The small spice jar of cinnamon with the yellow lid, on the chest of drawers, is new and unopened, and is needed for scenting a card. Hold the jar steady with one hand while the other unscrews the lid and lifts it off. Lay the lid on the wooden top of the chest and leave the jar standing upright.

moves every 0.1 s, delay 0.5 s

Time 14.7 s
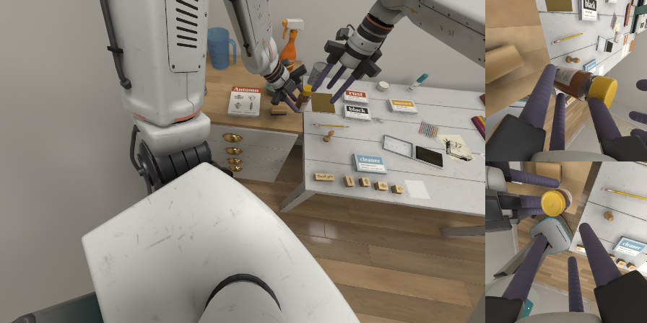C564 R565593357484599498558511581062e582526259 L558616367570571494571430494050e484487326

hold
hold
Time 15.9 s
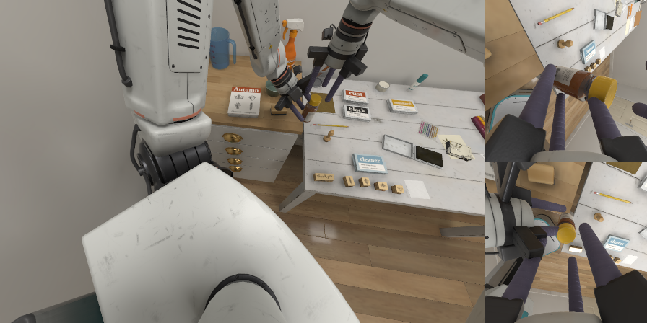C564 R562593358500600500557500582062e575522260 L562616358568571483569429483050e486488326

hold
hold
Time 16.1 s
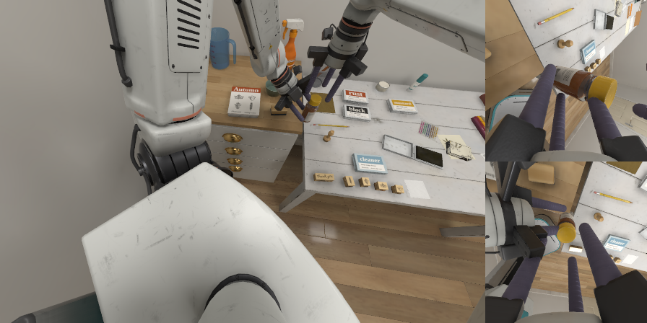C564 R562593358500600500557500582062e575522260 L562616358569571483569429483050e486488327

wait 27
R500501499
R500504499500499499491
R499509499
R499513500500500500485
R500514500
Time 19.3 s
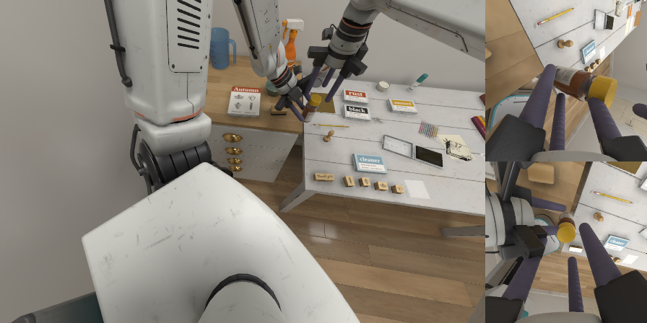C564 R562593358500600500557500582062e575522260 L562616358568571483569429483050e486488326

R500511499
R500507498e503507503
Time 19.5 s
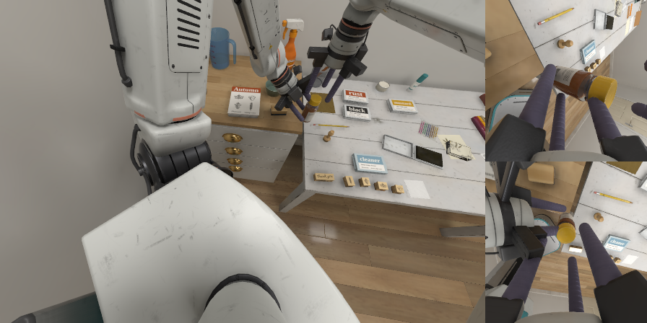C564 R562594358500600500557500582062e575522260 L562616358568571483569429483050e486488327

R500504498e503507503
hold
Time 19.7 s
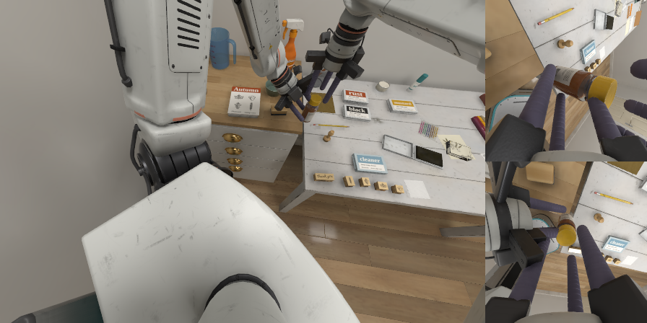C564 R562596358501600500556500583048e575522261 L562616358569571483569429483050e486488327

hold
R499499499500500500476
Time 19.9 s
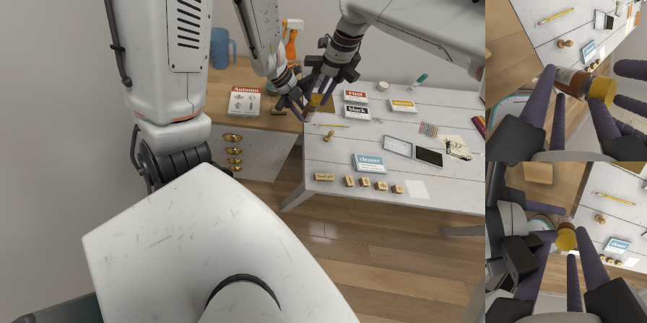C564 R562600358500600500556500583047e575524261 L562616358568571483569429483050e486488326

hold
hold
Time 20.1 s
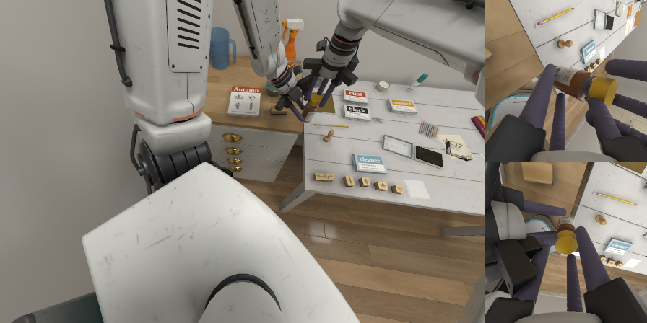C564 R562601358500600500556500583047e576524261 L562616358568571483569429483050e486488326

R500499498
hold
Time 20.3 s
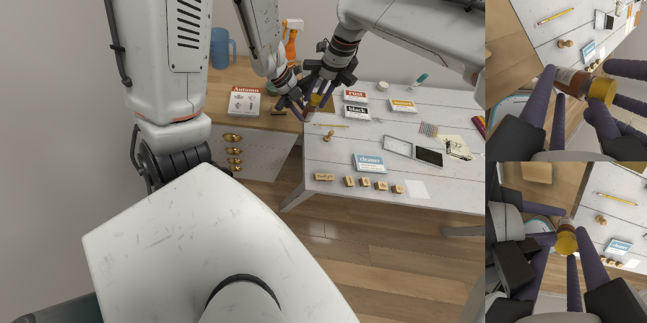C564 R562602358500600500556500583047e576525262 L562616358568571483569429483050e486487326

hold
hold
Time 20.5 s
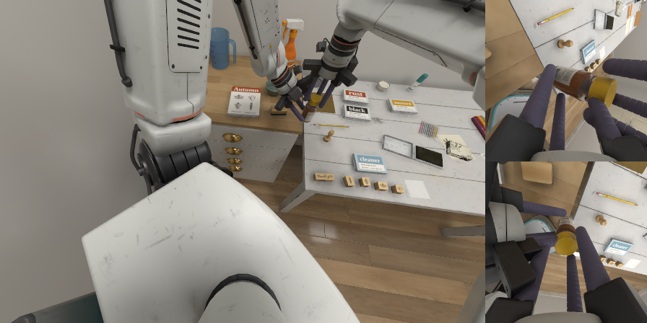C564 R562602359500600499556500583047e576525262 L562616358568571483569429483050e486487326

hold
hold
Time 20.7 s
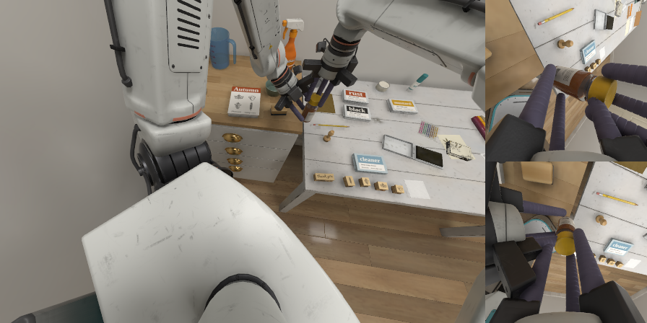C564 R562602358500600499556500583038e576525262 L562616358568571483569429483050e486487326

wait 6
R500499498501492500500
R500498498501482500500
R500498498500468500500e509513503
R500499498500455500500
R500500498500451500500e512518503
